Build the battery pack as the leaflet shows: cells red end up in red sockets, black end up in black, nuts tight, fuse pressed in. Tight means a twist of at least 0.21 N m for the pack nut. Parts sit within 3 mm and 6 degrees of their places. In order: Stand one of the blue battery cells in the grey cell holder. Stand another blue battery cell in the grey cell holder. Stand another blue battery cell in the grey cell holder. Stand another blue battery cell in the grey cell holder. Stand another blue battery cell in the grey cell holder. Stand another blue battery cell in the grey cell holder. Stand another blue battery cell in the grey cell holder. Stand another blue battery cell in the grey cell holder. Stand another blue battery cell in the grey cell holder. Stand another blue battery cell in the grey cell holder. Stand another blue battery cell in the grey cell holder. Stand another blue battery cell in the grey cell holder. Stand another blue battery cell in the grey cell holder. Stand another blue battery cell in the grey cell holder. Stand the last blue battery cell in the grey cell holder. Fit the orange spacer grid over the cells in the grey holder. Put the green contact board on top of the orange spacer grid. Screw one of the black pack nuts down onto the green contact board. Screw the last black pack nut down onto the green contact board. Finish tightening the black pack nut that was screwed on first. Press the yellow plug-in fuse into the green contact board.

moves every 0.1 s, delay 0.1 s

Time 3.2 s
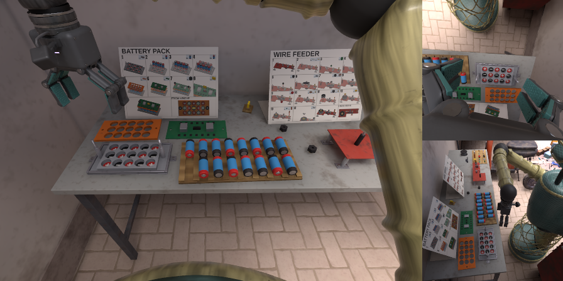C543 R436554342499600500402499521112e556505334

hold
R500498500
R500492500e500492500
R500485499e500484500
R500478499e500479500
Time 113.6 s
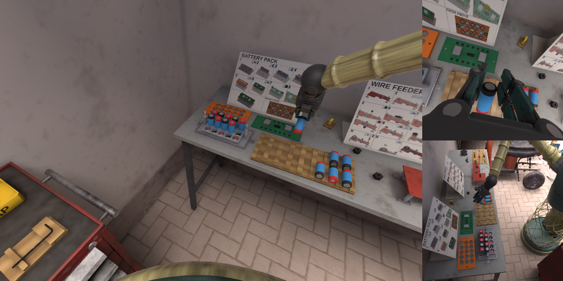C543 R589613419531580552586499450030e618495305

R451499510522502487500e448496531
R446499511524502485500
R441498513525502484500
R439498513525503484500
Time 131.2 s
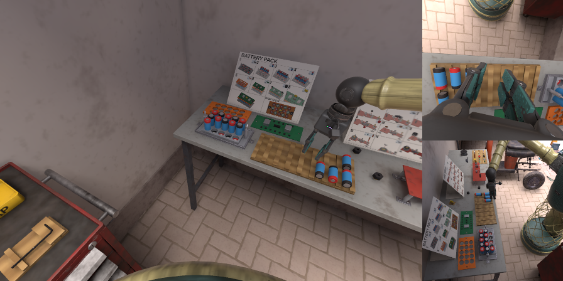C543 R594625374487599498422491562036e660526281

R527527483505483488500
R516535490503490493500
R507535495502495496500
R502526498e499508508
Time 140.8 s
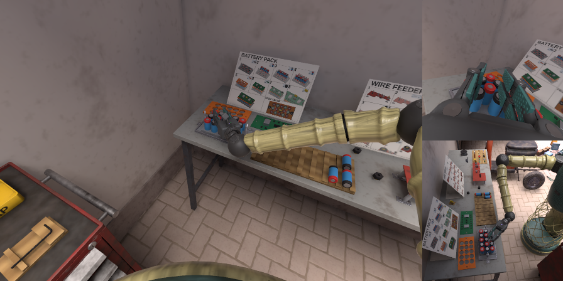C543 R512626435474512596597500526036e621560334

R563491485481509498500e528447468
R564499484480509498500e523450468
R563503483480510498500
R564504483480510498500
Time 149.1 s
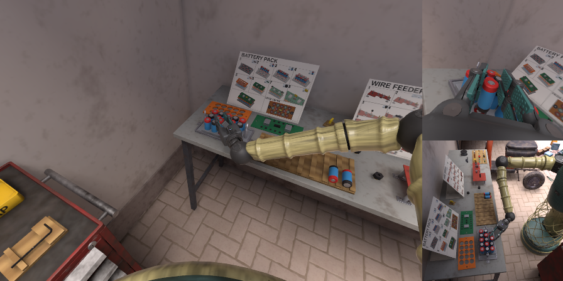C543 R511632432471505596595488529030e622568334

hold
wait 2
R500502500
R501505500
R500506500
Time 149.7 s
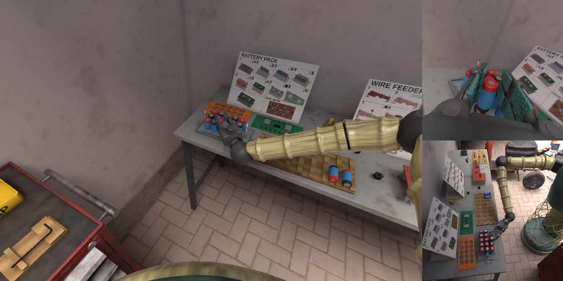C543 R511634432471506596595488529030e622569334

R500506500
R499504500
R499503499
R498502499500500501500
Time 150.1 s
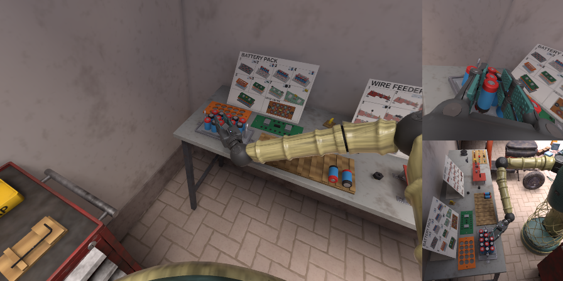C543 R511635432472505596595488529030e622571334

R497502499
R496502499
R496502499
R497501499
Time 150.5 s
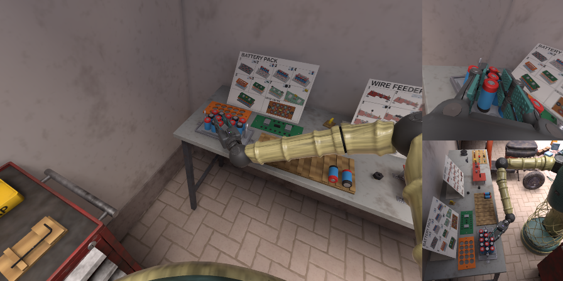C543 R510636431472506596595489529030e621572335

hold
R500502500499499504500
R503502501498499507500
R505502502498500508500
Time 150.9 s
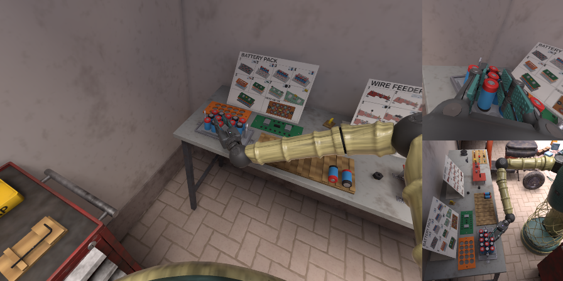C543 R511637432471506596595493529030e622573334

R505503502498500508500
R503504501
R501504500
hold
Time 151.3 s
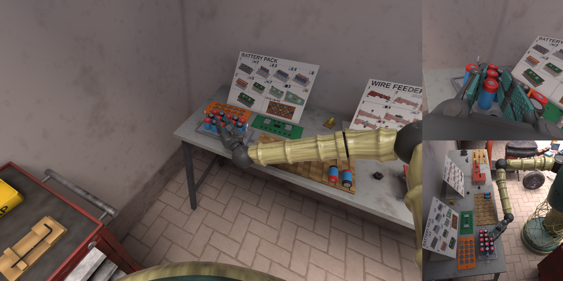C543 R513638432470505595596500530030e624576332

hold
R500501500500500500510
R500501500500500500506
hold
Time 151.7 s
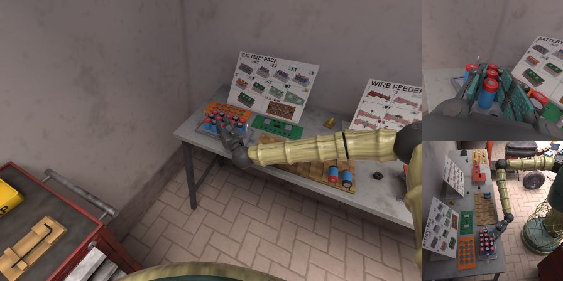C543 R513639432471505595596501529039e624577332

hold
R500496500
R501489500499501500500
R508477497496502500500
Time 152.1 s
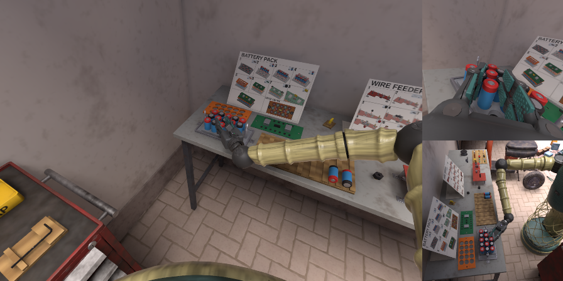C543 R513637432471505596596501529037e625575332

R519463492493503499500
R533459486489506498500e524444480
R545468481483508498500e525437474
R552481478480510498500e524440470
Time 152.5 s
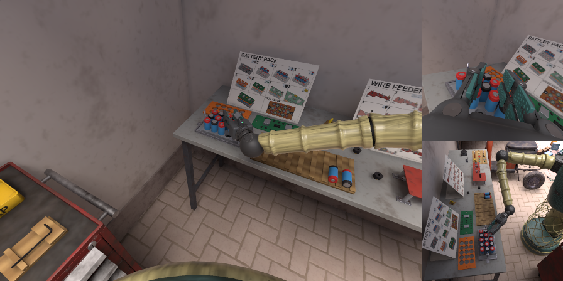C543 R523624428477518596597503523037e631561327

R556494477479511497500e521446469
R558502476478511497500e517450469
R558504476477511497500
R558504475477511497500
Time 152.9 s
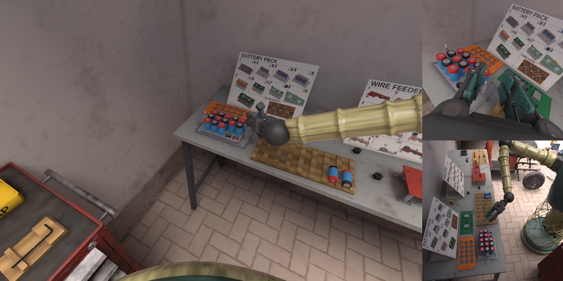C543 R548622417492547588600504507037e641539314

R557503474477511498500
R558503475476511500500
R558502475476511502500
R557501475476511503500e511478469
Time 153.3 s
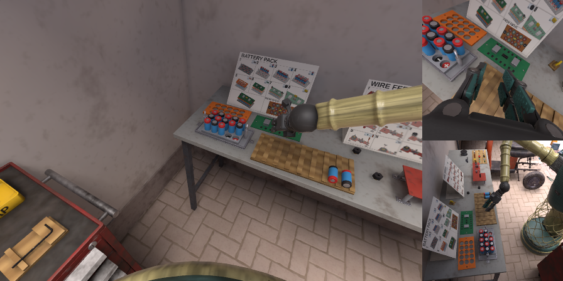C543 R576623405505576565599503489037e646517296

R556501475476510504500e516492471
R556502475475510506500e518500474
R556501475475510506500e518505477
R555503475475510506500e518511481
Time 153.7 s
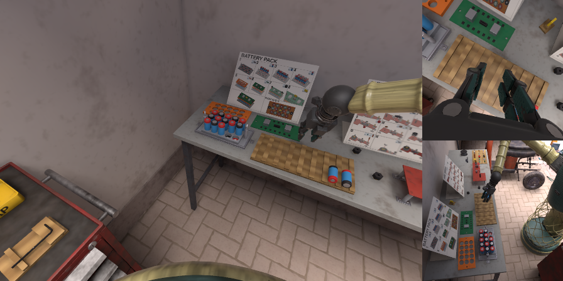C543 R596624395505592538597505475037e652515286

R555505475476511506500e516515486
R551512477477510505500
R542523481481508504500
R529531487487505503500
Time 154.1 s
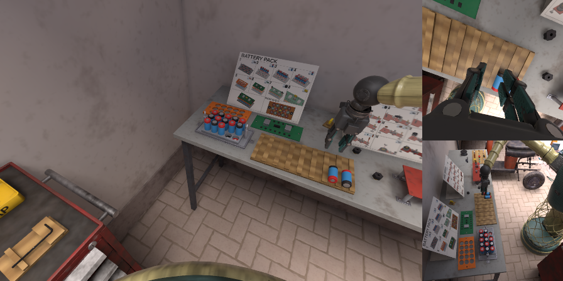C543 R620629384498600502591502459037e660523280

R516535492492503501500
R507531496
R501522499
R500511500
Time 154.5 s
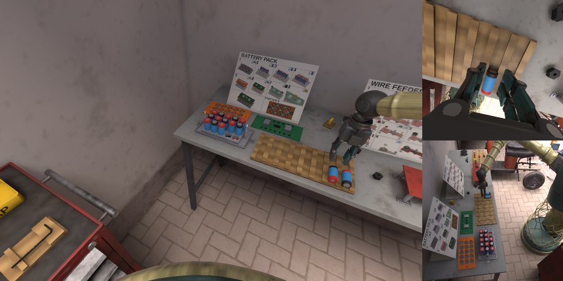C543 R625642382497600495590500457037e661529283

hold
R499500500
hold
hold
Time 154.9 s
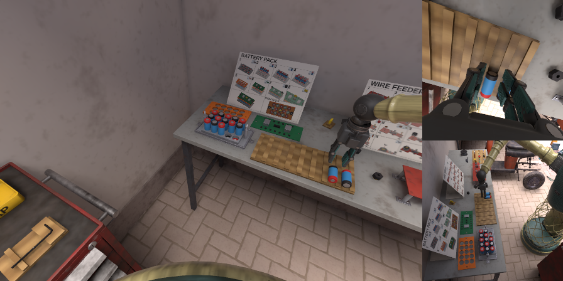C543 R625643382497600495590500457037e661530284

hold
R500505499
R499511499500501500500
R499513500
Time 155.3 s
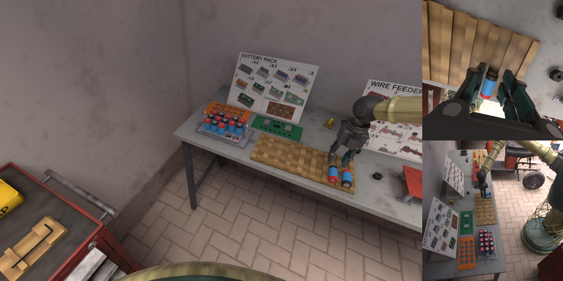C543 R625645382497600495590500456037e661531285

R499512500
R499514500
R499515500
R499512500
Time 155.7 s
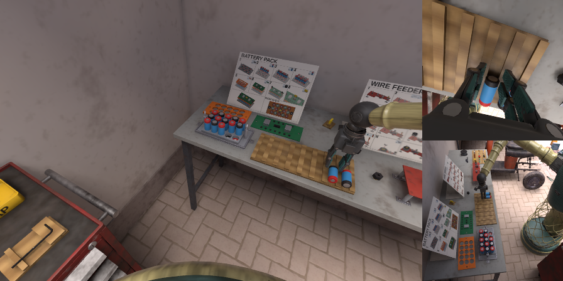C543 R625651382497600495590500456037e660533287

R499508499
hold
R500500500
hold
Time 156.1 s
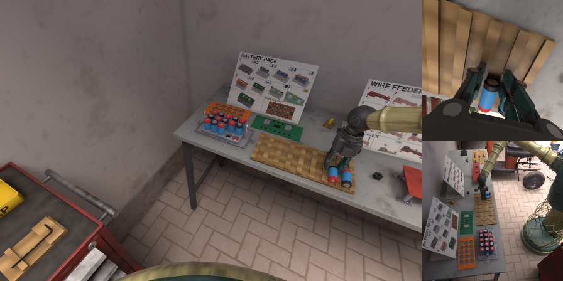C543 R625654382497600495590500456037e660534287

R499500500500500500483
R499500500
hold
hold
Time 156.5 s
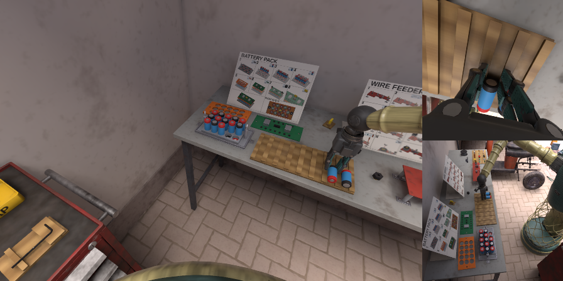C543 R625654382497600496590501456031e660534287

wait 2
R500478500
R499455500
R495438502502499499500
R488433505504498499500
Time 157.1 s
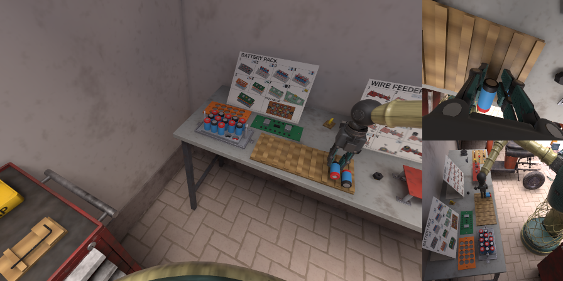C543 R624641382497600496590501456030e661527282

R475438511509495497500
R463448517516492496500
R452464521521490495500
R445479524524488494500e488483505
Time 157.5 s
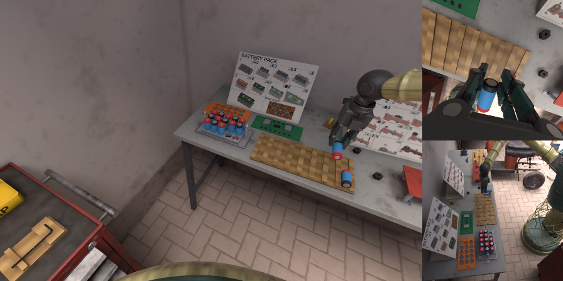C543 R613617388502599515593503465030e657515278

R442491526526487494500
R442497525526487494500
R445499523525487495500e479489522
R447499521523488496500
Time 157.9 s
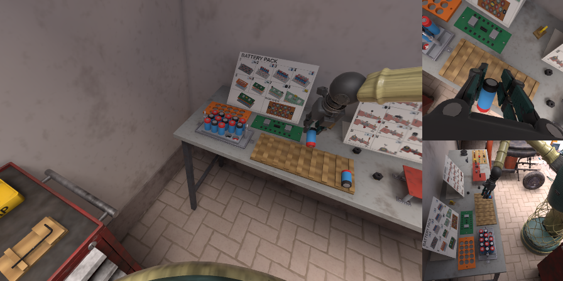C543 R588613399506586551599503484030e649509285

R448499520522488497500
R447499521523488498500
R445500523524489498500
R442499523524489499500
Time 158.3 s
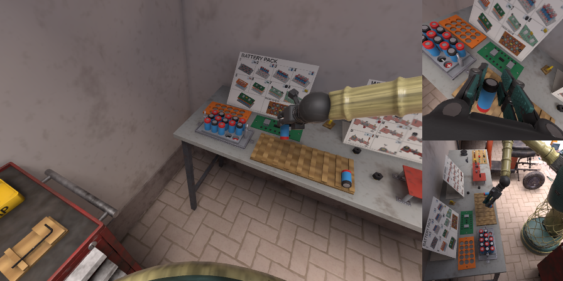C543 R566613408499564577600500501030e646519298

R440499524525488500500
R441499524525488501500
R442501523525488501500
R443506522524488500500
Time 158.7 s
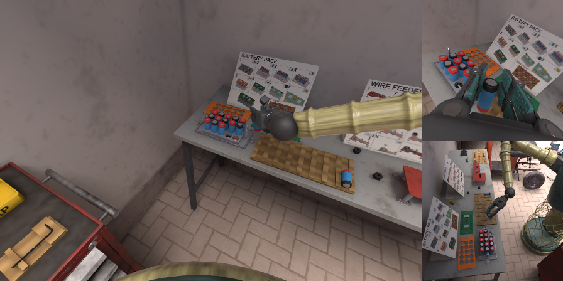C543 R541612419485534593598496517030e641540314

R449515520521489500500
R461527515517492500500e480553527
R475535509512495500500e485546519
R488537503506497500500e489538512
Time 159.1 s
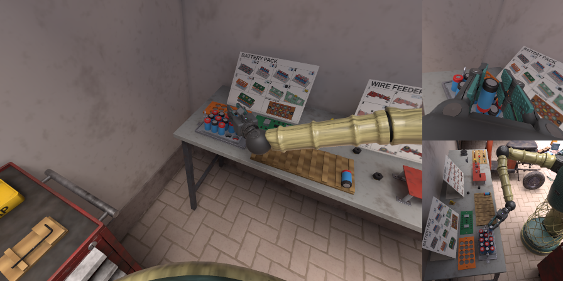C543 R521620426473508596595489528030e632562326

R496533500
R500524499
R501513500
R500505500
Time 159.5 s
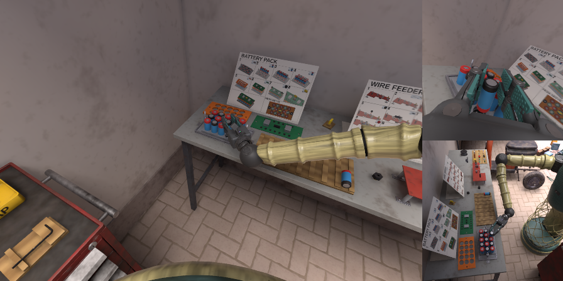C543 R519633427471505596595488529030e631571328

hold
hold
R500499500
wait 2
R500502501
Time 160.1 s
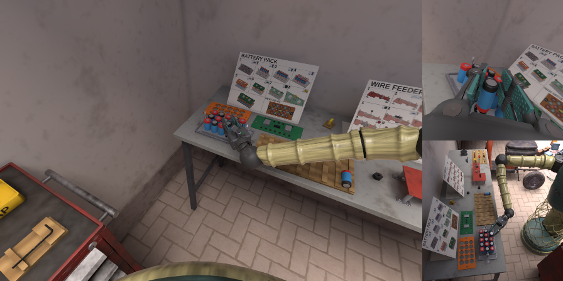C543 R519634427471505596595488529030e631571328

R501505502499500501500
R500506502
R500505501
R499505500
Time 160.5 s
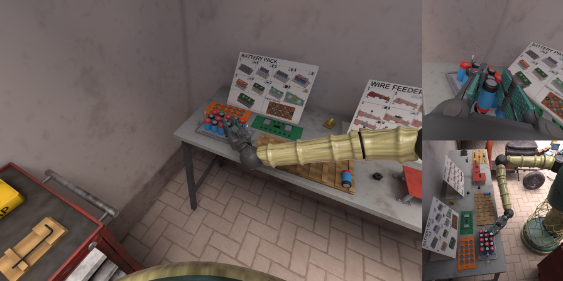C543 R520635428471506596595489529030e631572328

R499504499
R498502499
R497502499
R496503499
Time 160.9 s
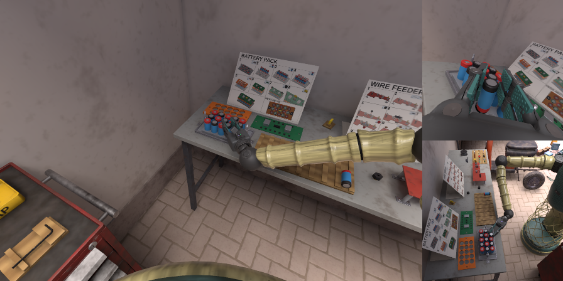C543 R519637428471505596595489529030e630574329

R496503499
R496503499499500501500
R498502500
R500501501499499505500
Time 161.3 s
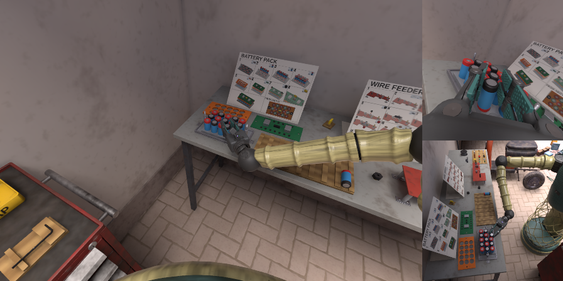C543 R518638427472506596595488528030e629573329

R503502502498499508500
R505502502498500509500
R505503502498500508500
R503503502499500505500
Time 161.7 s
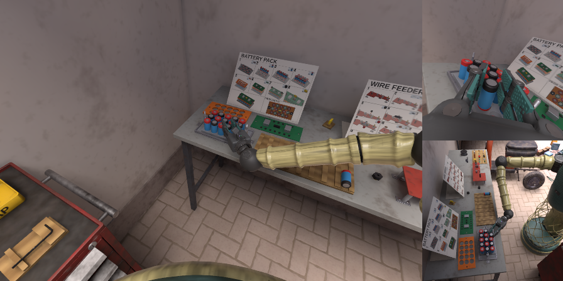C543 R520638428471506596596497529030e631576328

R501504501
hold
R499501500
hold
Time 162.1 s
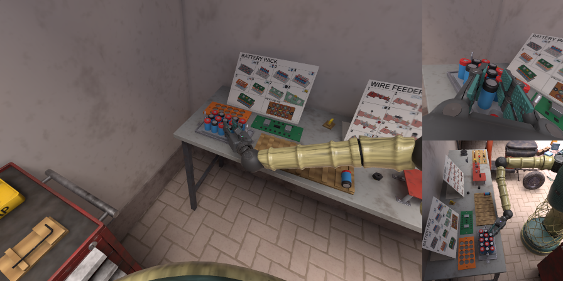C543 R521640428471506595596501529030e632579327

hold
R499501500500500500510
R499501500500500500505
hold
hold
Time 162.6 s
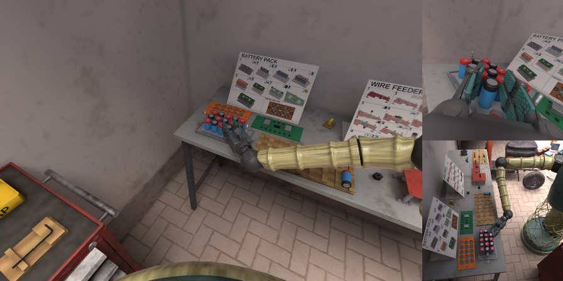C543 R521640428471506595596501529035e632579327

R501496500
R502488499
R509476496497501500500
R519463492493503499500
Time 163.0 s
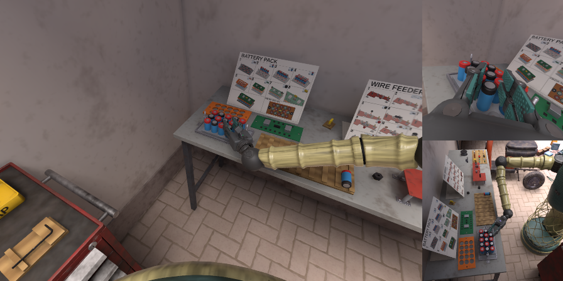C543 R522637428471507596596501529036e633577326

R532460486488506498500e522443479
R546468481483509498500e523435472
R554481478480510498500
R558494476479510497500
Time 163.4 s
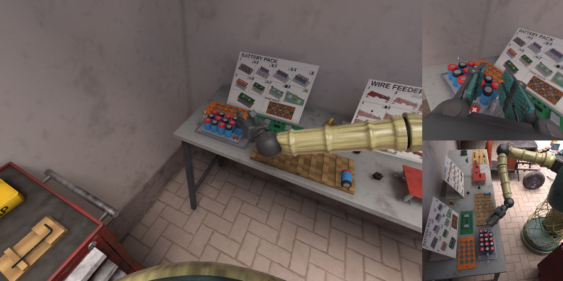C543 R538621421481526595598504519036e642555318

R559502475478511497500
R559504475477511497500
R558503475477511497500
R558503475477511497500
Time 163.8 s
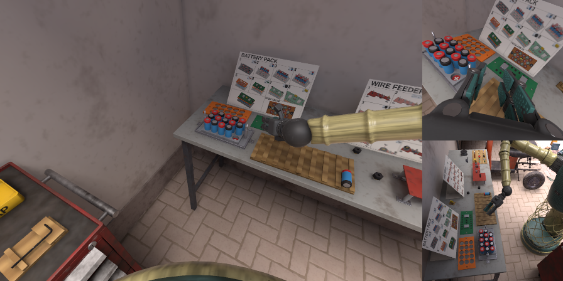C543 R566622409497558581600504501036e651530298

R558503475477511499500
R557502475477511501500
R556501475477511503500e505473471
R556501475476510505500e510487472
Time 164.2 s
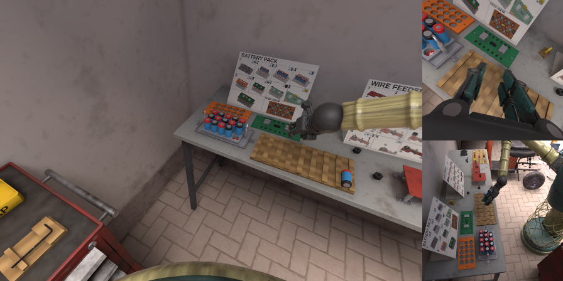C543 R591623398506581558599503485036e653515285

R557501475476510506500e513496474
R556501475476510506500e514504478
R556502474475510506500e515511482
R556505474475510506500e514515488
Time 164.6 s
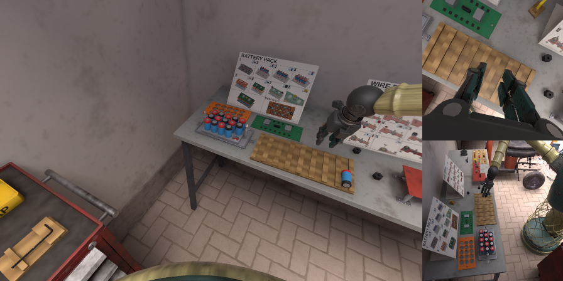C543 R612624388504595531596505471036e658515276

R553511476477510505500e511516495
R544521480481508504500
R532530485486506503500
R518535492492503501500
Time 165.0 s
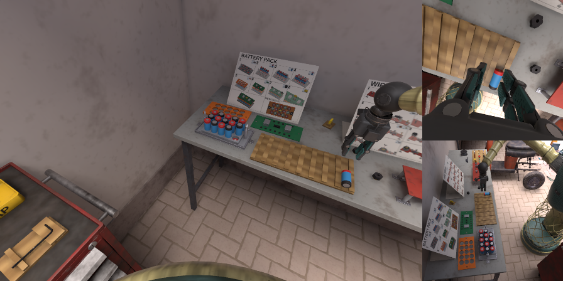C543 R632630378498600501591502459036e664523272

R507532497496501500500
R501523498
R500513499
hold
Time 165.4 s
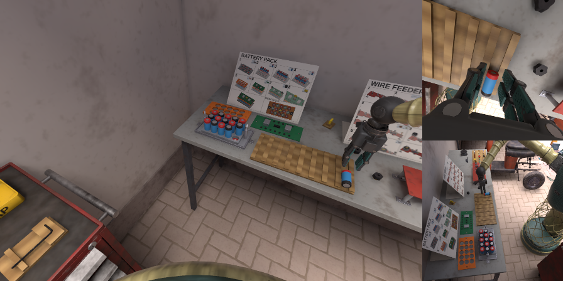C543 R636643377497600495590501457036e664529277

hold
hold
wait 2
R499505500500501499500
R500511500
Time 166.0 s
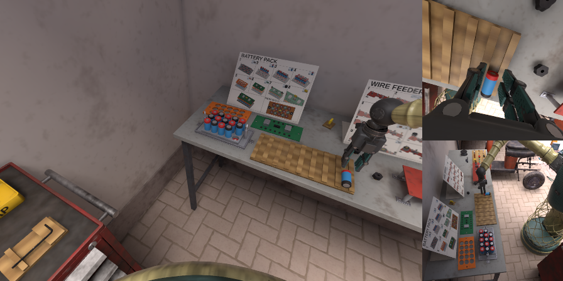C543 R636643377497600496590501457036e664529277

R500513500500501500500
R500512500
R499513499
R499514499
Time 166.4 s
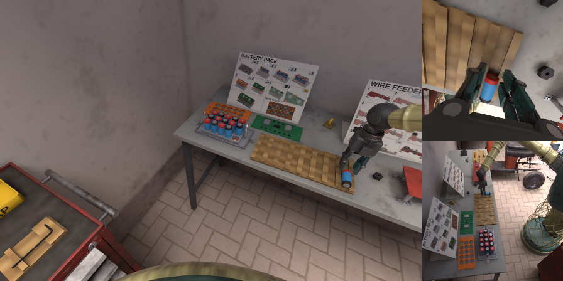C543 R636649377497600495590500456036e664531279

R499512500
R500508500
hold
hold
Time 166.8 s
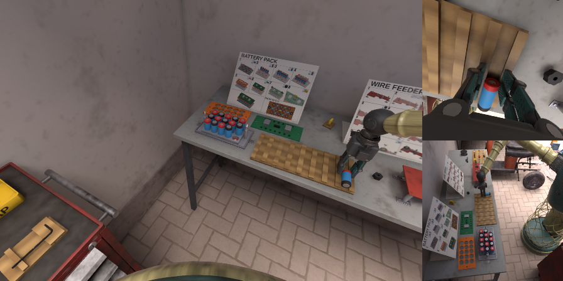C543 R636654377497600495590500456036e664533280

R499500500500500500484
hold
hold
hold
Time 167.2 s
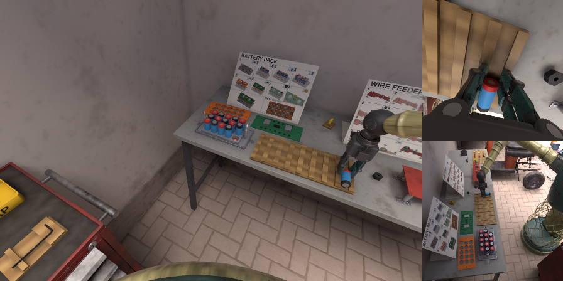C543 R636654377497600496590501456031e664533280

hold
hold
R499478500
R498454500
R494436502502499499500
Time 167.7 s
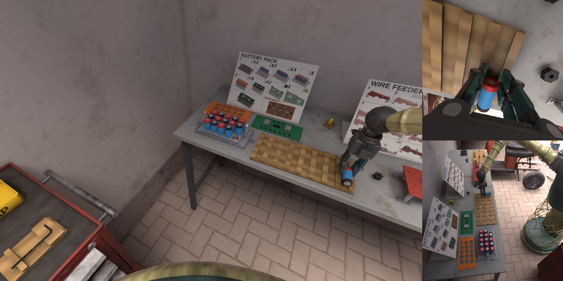C543 R635648376497600496590501456030e664532279

R488432505504498498500
R475437512510495497500
R462448518516491496500
R450465522521489495500
